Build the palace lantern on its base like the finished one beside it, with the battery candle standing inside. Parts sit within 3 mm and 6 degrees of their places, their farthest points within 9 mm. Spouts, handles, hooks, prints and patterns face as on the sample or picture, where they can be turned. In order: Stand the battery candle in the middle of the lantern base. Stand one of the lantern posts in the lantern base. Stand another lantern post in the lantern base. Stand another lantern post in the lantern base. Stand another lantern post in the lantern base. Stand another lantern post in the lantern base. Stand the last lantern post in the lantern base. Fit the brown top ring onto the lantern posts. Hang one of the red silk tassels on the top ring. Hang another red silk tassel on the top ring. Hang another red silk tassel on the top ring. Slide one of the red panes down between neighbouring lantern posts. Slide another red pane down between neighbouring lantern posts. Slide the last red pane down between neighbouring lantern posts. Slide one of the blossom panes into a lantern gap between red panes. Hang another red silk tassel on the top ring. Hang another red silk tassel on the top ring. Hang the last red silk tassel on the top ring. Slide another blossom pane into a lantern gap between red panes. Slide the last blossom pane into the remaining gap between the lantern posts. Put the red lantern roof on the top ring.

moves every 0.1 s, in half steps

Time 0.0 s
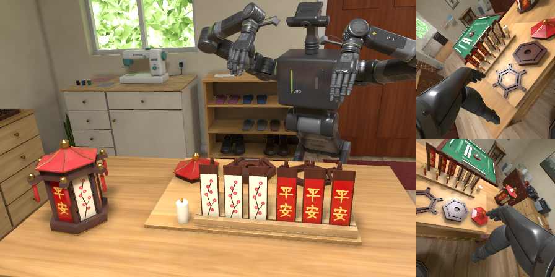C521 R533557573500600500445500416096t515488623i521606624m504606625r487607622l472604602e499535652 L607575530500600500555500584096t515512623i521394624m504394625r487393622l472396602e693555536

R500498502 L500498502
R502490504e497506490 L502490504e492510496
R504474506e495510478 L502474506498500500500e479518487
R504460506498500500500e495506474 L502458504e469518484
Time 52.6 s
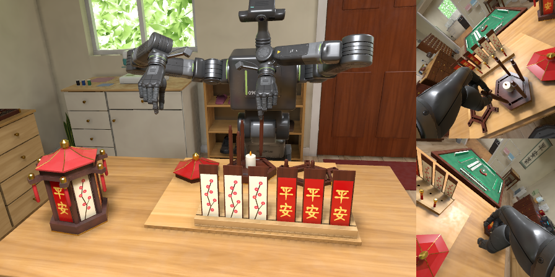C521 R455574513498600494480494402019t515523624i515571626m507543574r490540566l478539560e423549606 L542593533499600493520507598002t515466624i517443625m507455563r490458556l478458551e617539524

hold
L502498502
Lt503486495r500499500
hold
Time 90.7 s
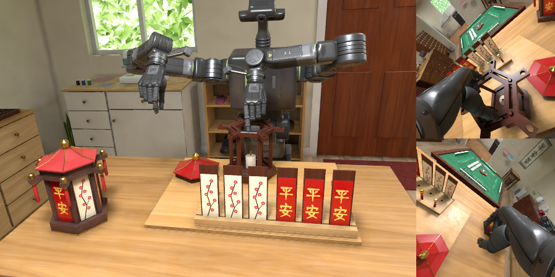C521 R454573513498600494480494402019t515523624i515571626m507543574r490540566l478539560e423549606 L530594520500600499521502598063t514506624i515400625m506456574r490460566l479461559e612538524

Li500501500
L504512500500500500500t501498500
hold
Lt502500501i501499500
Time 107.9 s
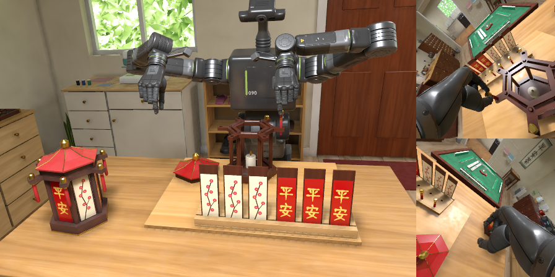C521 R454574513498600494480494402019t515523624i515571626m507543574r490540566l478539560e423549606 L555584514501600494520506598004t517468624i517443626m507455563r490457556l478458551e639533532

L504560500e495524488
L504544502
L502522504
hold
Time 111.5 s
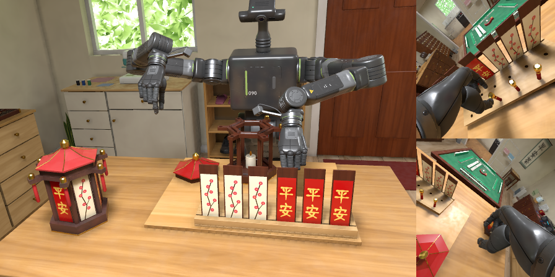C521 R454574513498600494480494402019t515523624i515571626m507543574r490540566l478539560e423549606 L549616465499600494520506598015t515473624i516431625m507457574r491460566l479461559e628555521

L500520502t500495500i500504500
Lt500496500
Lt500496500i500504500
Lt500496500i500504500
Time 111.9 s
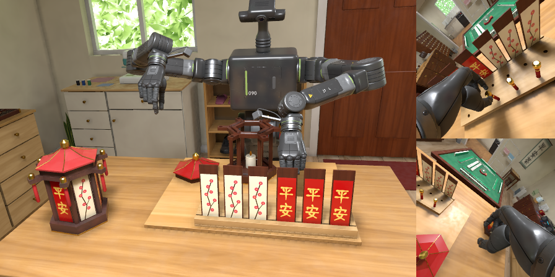C521 R454574513498600494480494402019t515523624i515571626m507543574r490540566l478539560e423549606 L548619465499600494520506598007t515468624i516435625m507457574r491460566l479461559e627557521

L504498502t500496500i500504500
Lt500496500i500504500
L502496502t500499500i500501500
L502478502t500495498i500505498m500500498r500500499l500500499
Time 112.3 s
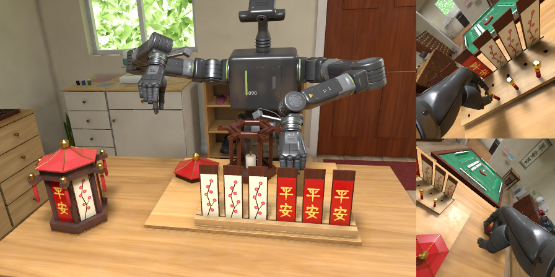C521 R454574513498600494480494402019t515523624i515571626m507543574r490540566l478539560e423549606 L549619465499600494520506598004t515466625i515438626m507457574r491460566l479461559e628557521

L502456504t500493498i501507498m500500497r500500497l501500497
L499432510t500492497i501508498m500500497
L495420522m500500497r500500497l501500497e502458508
L490408536t501492498m500500497r499500497e497448510
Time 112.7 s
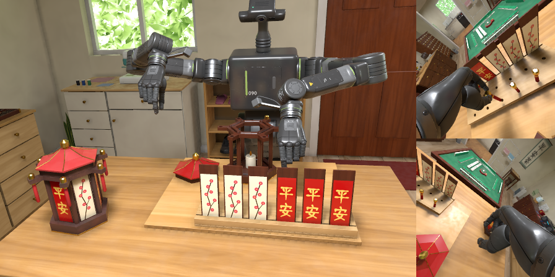C521 R454574513498600494480494402019t515523624i515571626m507543574r490540566l478539560e423549606 L548607467498600494520506598002t515465624i515439625m507456571r491460562l479461556e628551522

L485400551m500500497l500500498e497444514
L483398559m500500497r500500497l500500498e493446514
L483396559t501491497i501509497m500500497l500499498e493446516
L483400559t501490497m500500497r500499497l500499498e489446517
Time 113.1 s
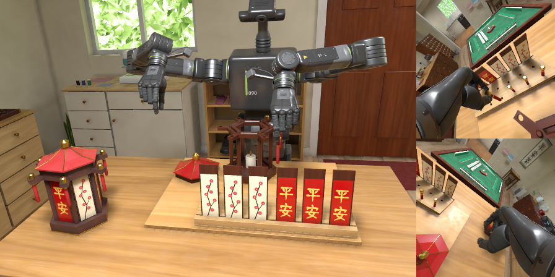C521 R454574513499600494480494402019t515523624i515571626m507543574r490540566l478539560e423549606 L544587478499600494520507598002t515465624i515439625m507456567r490460559l479461554e628540525

L481398559m500500497l500499498
L481426563m500500497
L481456563m500499498r500499499l500499499
L485486555
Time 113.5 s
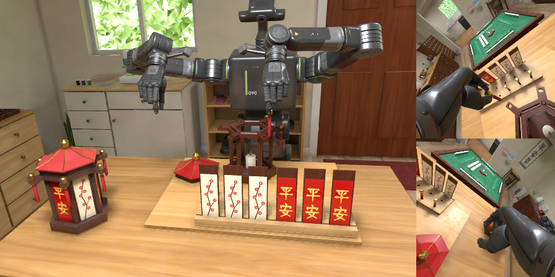C521 R454573513498600494480494402019t515523624i515571626m507543574r490540566l478539560e423549606 L540571490498600493520507598002t515465624i515439625m507456563r490459557l478459552e625531528

L490506540
L495510522r499499499l500499499
hold
hold
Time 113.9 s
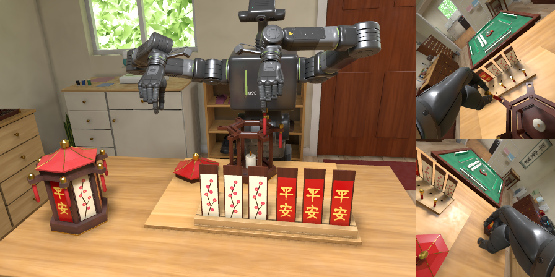C521 R454574513498600494480494402019t515523624i515571626m507543574r490540566l478539560e423549606 L538573495499600494520506598002t515465624i515439625m507455563r490458556l478458551e624531528

hold
L502502504498500500500
L502508508496500500500
L502510506
L502510504
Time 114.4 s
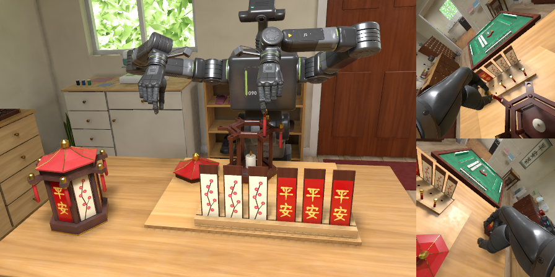C521 R454574513498600494480494402019t515523624i515571626m507543574r490540566l478539560e423549606 L538574496499600492520508598002t515465624i515439625m507455563r490458556l478458551e624531528

L502510502
L502510502
hold
hold
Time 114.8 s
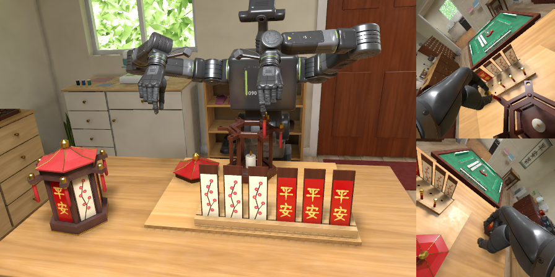C521 R454574513498600494480494402019t515523624i515571626m507543574r490540566l478539560e423549606 L538576496499600492520508598002t515465624i515439625m507455563r490458556l478458551e624532528

hold
L502520500e500504498
L502542500e500512494
L504562502e501522490
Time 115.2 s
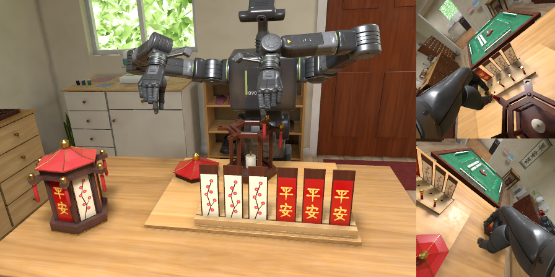C521 R454573513498600494480494402019t515523624i515571626m507543574r490540566l478539560e423549606 L538581496499600492520508598002t515465624i515439625m507455563r490458556l478458551e624533527

L504566502
L504560502
L502544502
L502522502
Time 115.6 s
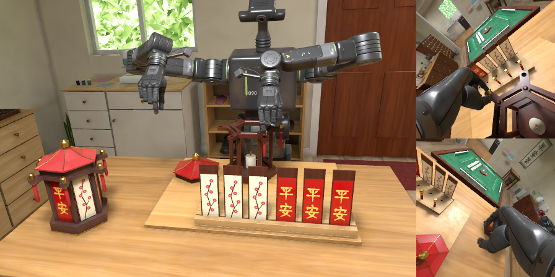C521 R454574513498600494480494402019t515523624i515571626m507543574r490540566l478539560e423549606 L538593496499600492520508598002t515465624i515439625m507455563r490458556l478458551e623538525

hold
hold
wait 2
L502502500t501495499i501505499
Lt500499500i500501500
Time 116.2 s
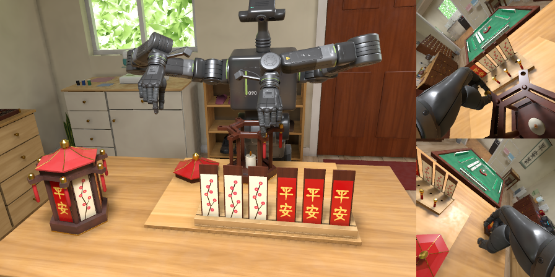C521 R454574513498600494480494402019t515523624i515571626m507543574r490540566l478539560e423549606 L538593496499600492520508598002t515464624i515438625m507455563r490458556l478458551e623539525

Lt500501500i500499500
Lt500502500i500499500
L502500502t500503500i500499500
L504494502t500504500i500498499
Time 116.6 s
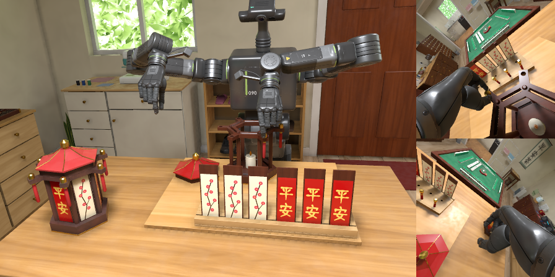C521 R454574513498600494480494402019t515523624i515571626m507543574r490540566l478539560e423549606 L538593496499600492520508598004t515465624i515436626m507455563r490458556l478458551e623539525

L504476502t500506500i500496499
L504458498t500506500i500497500m500500501
L517450479i500500501m500501505r500502503l500501501
L533460454500496500500m499500506r500502506l501502505
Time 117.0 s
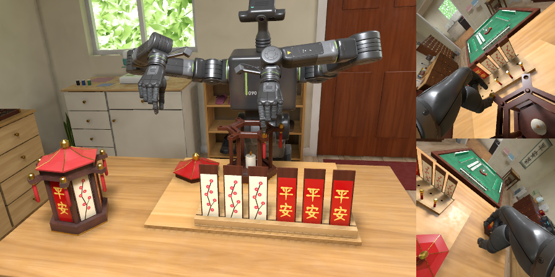C521 R454574513498600494480494402019t515523624i515571626m507543574r490540566l478539560e423549606 L539587494499600492520508598012t515471624i515433625m507456565r490458556l478458551e625537526

L548478428i500501500m499500506r500501505l501502504e534504506
L557496413498494502500m500500502l501501506e534512504
L561506407498494502500m500500502r500500502e532518502
L559508409498494500500m500500502r500500502l500501504
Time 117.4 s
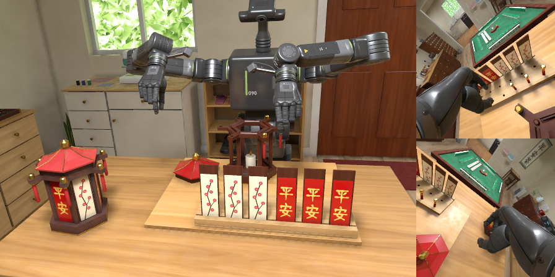C521 R455574513498600494480494402019t515523624i515571626m507543574r490540566l478539560e423549606 L549586477499600492516508598012t515472624i515434626m506456570r490460562l479460558e631539526

L557506411498494500500r500500502l500500502
L559508409498494500500m500500502r500500502
L561508409500494500500m500500502r500500502
L561508409500494500500m500500502r500500502l501500500e500520494
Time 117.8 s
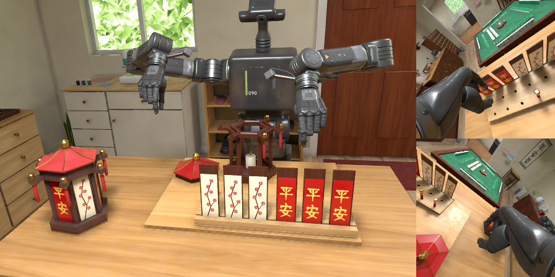C521 R454573513498600494480494402019t515523624i515571626m507543574r490540566l478539560e423549606 L560587459499600492513508599012t515472624i515434626m506456573r490460565l478461560e634544526

L559506409498494502500m500500502e494516494
L557506413498494502500e486516491
L554508417498494500500e479518489
L550508423498496500500
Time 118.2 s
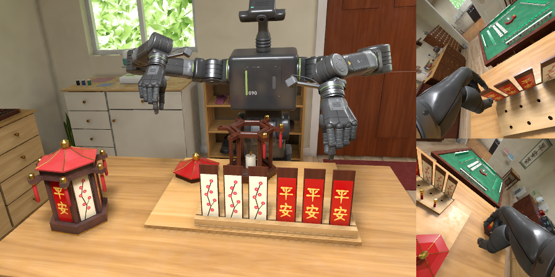C521 R455574513498600494480494402019t515523624i515571626m507543574r490540566l478539560e423549606 L572589440499600492508508599012t515472624i515434626m506456574r490460566l479461560e632547524

L537512446498496500500
L522516469
L509512490
L504504498
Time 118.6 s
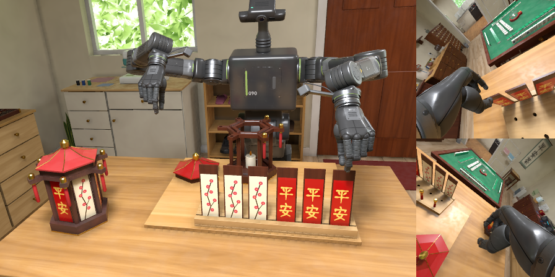C521 R455574513498600494480494402019t515523624i515571626m507543574r490540566l478539560e423549606 L577592432499600491507509599012t515472624i515434626m506456574r490460566l479461560e629550522

hold
hold
L502508506t500499501i500503500
L503520510t500496500i500505500
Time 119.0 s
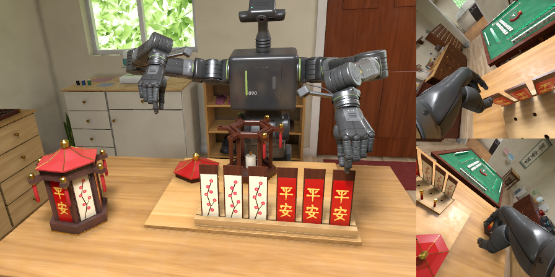C521 R454574513498600494480494402019t515523624i515571626m507543574r490540566l478539560e423549606 L577594432499600491507509599011t515472624i515435626m506456574r490460566l479461560e629551522

L506524508i500505500
L504518504t500495500i500506500
L502508502t500496500i500506500
Lt500496500i501506500
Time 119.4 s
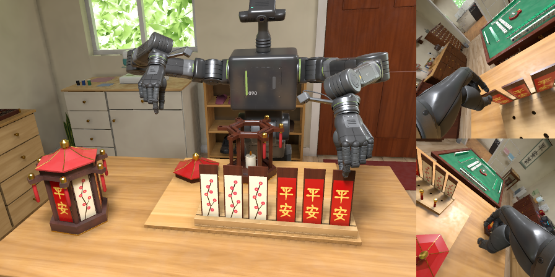C521 R455574513498600494480494402019t515523624i515571626m507543574r490540566l478539560e423549606 L577597433499600491507509599002t515466624i516442626m506456574r490460566l479461560e631553522

L502498502t500496500i501506500
Lt500496500i501506500
Lt500496500
L502498500t500499500
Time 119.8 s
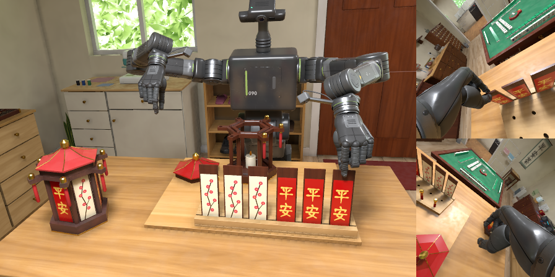C521 R455573513498600494480494402019t515523624i515571626m507543574r490540566l478539560e423549606 L577597433499600491507509599000t515463625i517448626m506456574r490460566l479461560e631553522

L500498498t501494498i501506498m500500499r500500499l500500499
L500496494t501489496i501510496m500500497r500500497l500500497
L500478494t502485494i502512495
L500454498498500500500i502510496m500500497r500500497l501500497
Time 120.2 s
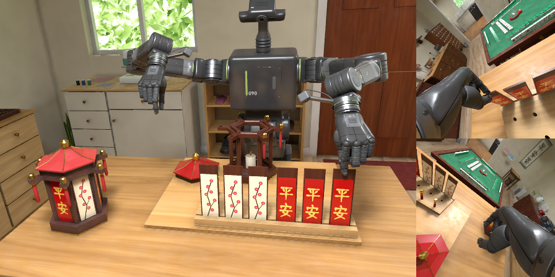C521 R454574513498600494480494402019t515523624i515571626m507543574r490540566l478539560e423549606 L577595431499600491507509599000t515464624i517451625m506456572r490460563l479461557e629552522

L493432512498496500500t502486495m500500497r500500497
L487422527498488500500m500500497l501499498e493454510
L475426555500478500500i501508497m500500497r500500497l500499498
L466430578500470500500
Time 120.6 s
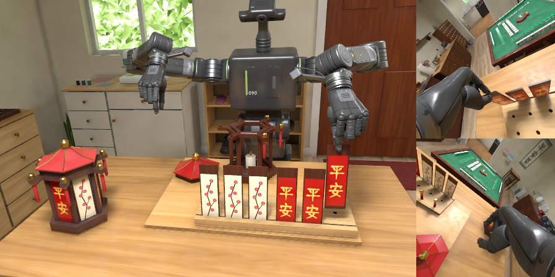C521 R455573513498600494480494402019t515523624i515571626m507543574r490540566l478539560e423549606 L573581439500600490496510599000t515464624i517451625m506456568r490460560l479460554e628544524

L461436592500466500500m500500497r500499497l500500498
L461438594500466500500
L459436594502466500500m500500497r500499498l500499498e469444516
L459436592502466500500e461444518
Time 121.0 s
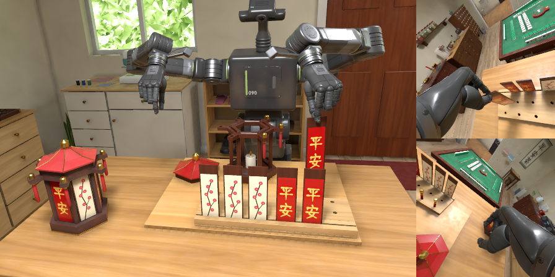C521 R454573513498600494480494402019t515523624i515571626m507543574r490540566l478539560e423549606 L565568457502599490472510596000t515464624i517451625m507456565r490459557l478459552e626534527

L459436592502466500500e453448518
L459438594502464500500t502485495m500499498r500499499l500499499e449454519
L459436594502464500500e443450523
L459436596502464500500e438436537
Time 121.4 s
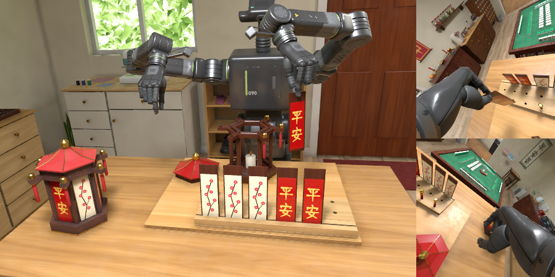C521 R454573513498600494480494402019t515523624i515571626m507543574r490540566l478539560e423549606 L557555476504600491450510586000t515464624i517451625m507455562r490458556l478458551e616523531

L459440596502466500500e433424555
L459448598502464500500e428422566
L457464602502462500500e424430572
L456480604500460500500e422442572
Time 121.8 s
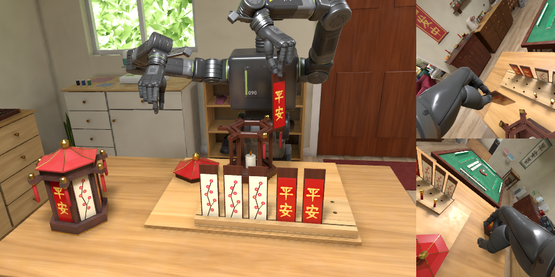C521 R454573513498600494480494402019t515523624i515571626m507543574r490540566l478539560e423549606 L548547496506600493429509570000t515464624i517451625m507455562r490458556l478458551e603508544

L461500596500464500500e433466555
L468508580502470500500e448488529
L481520549502480500500e470506500
L495526520e489514485
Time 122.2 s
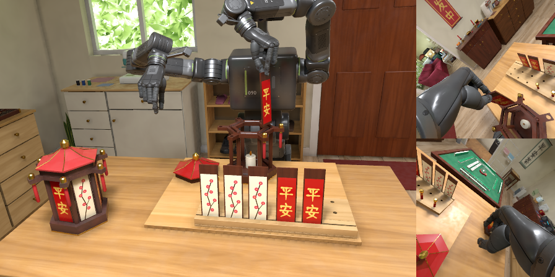C521 R454573513499600494480494402019t515523624i515571626m507543574r490540566l478539560e423549606 L541549510508600494417510555000t515464624i517451625m507455562r490458556l478458551e592504551

L502522504
hold
hold
Lt503485495i501507497r500499500
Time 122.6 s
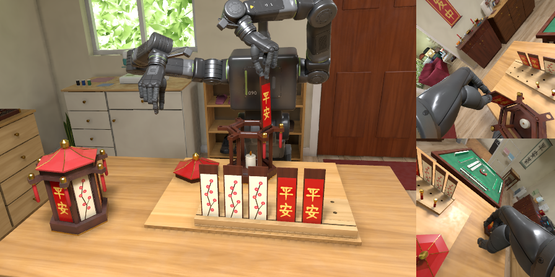C521 R454574513498600494480494402019t515523624i515571626m507543574r490540566l478539560e423549606 L542551510508600494417509556000t515464624i517451625m507455562r490458556l478458551e593505550

L502498502502500500500
L504498500504498502500
L504498500504496504500
L504498500504496504500
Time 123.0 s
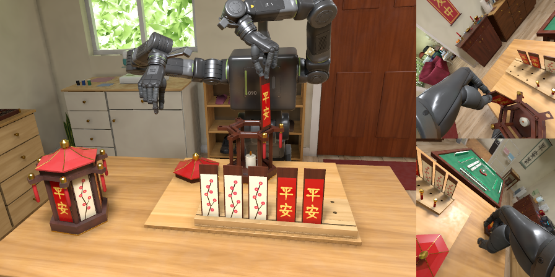C521 R454574513498600494480494402019t515523624i515571626m507543574r490540566l478539560e423549606 L542551510506600496416507554000t515464624i517451625m507455562r490457556l478458551e593505549

L504498500506496504500
hold
hold
hold
L504502502498502502500e500494508
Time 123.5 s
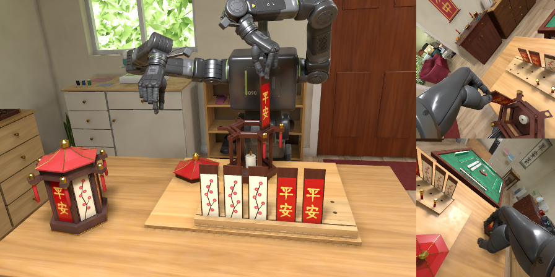C521 R454574513498600494480494402019t515523624i515571626m507543574r490540566l478539560e423549606 L542551510505600499416505553000t515464624i517451625m507455562r490457556l478458551e593506548

L504504500498504502500e501490512
L504506500e499490512
L504506502500502500500e497492510
L504510502
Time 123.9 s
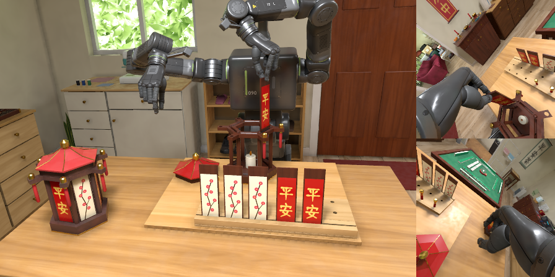C521 R454573513498600494480494402019t515523624i515571626m507543574r490540566l478539560e423549606 L542553510504600498417504555000t515464624i517451625m507455562r490457556l478458551e593504551

L502512502
hold
Lt503484495i501506498
hold
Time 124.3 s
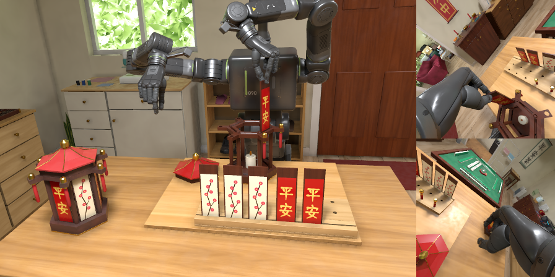C521 R454574513498600494480494402019t515523624i515571626m507543574r490540566l478539560e423549606 L542555509504600498417505555000t515464624i517450625m507455562r490457556l478458551e593504550

hold
hold
L502516502i501509497
L502538502
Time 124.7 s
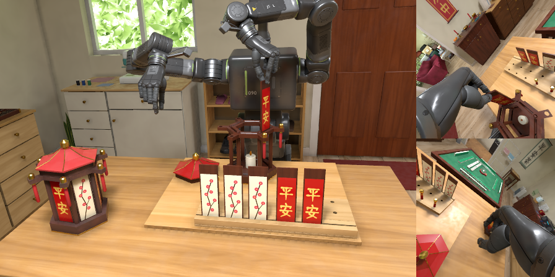C521 R454573513498600494480494402019t515523624i515571626m507543574r490540566l478539560e423549606 L542556510504600498417505555000t515463624i517449625m507455562r490457556l478458551e593504550

L504564500500502500500
L504578500e497518480
L504588502e493522480
L502588502e489524477
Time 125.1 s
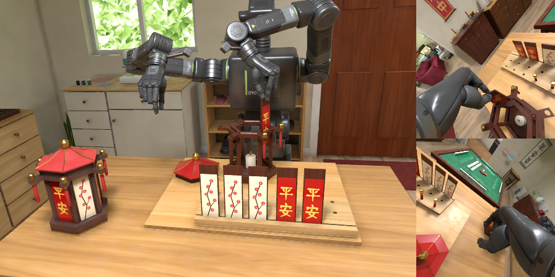C521 R454574513498600494480494402019t515523624i515571626m507543574r490540566l478539560e423549606 L542571510504600498417505556000t515462624i517449626m507455562r490457556l478458551e593508546

L502588502
L502578502e492534470
L502562502500502500500e493532474
L502542502t504485494
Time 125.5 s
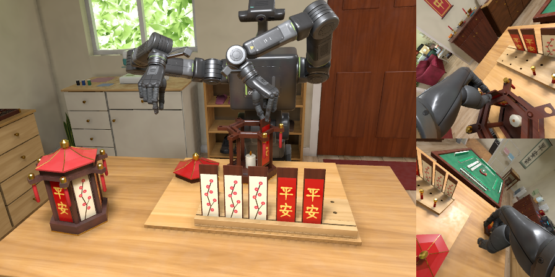C521 R454574513498600494480494402019t515523624i515571626m507543574r490540566l478539560e423549606 L542588510505600498417505556000t515462624i517449626m507455562r490457556l478458551e591515540

L502520502
hold
hold
hold
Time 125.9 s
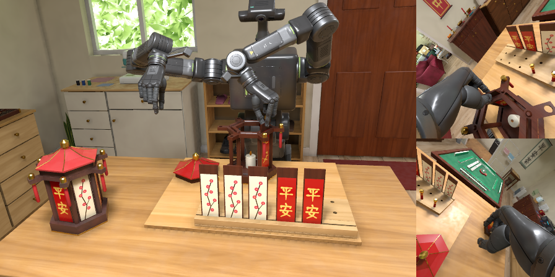C521 R454574513498600494480494402019t515523624i515571626m507543574r490540566l478539560e423549606 L542591510505600498418505557000t516462624i517448626m507455562r490457556l478458551e591516539

L502496500498500502500
hold
L502496502
Lt503486495i502510496
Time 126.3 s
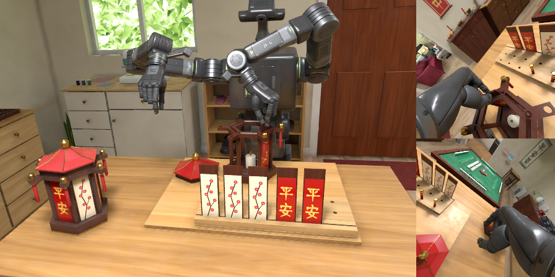C521 R454574513498600494480494402019t515523624i515571626m507543574r490540566l478539560e423549606 L542590510504600497418505557000t516462624i517448626m507455562r490457556l478458551e591516539

hold
hold
L502502502
L502508502498500500500e499514490
